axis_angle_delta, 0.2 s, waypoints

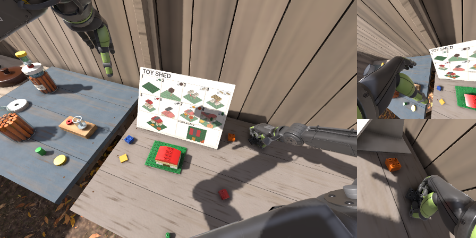R 394 -493 -4, 0 2 -100, 100 4 0, 16, tips 17 24 106, 17 67 107, 6 43 74, -10 40 66, -21 39 60. L 528 55 431, 0 0 -100, -100 0 0, 96, tips 15 12 123, 21 -106 124, 4 -106 125, -13 -107 122, -28 -104 102. Base. Camera 97 -22 654, 62 -17 -77, -26 -96 0

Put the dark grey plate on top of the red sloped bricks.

right position: 0.0 0.0 -0.1; gripper: 0.1; thumb: 0.1 1.1 -0.4; index: 0.2 -1.1 -0.5; middle: 0.0 0.0 -0.3; ring: 0.0 0.0 -0.3; little: 0.1 0.0 -0.3
left position: 0.0 0.0 0.0; rotation: -0.25 0.97 0.06 0.1
base: 0.0 0.0 0.0
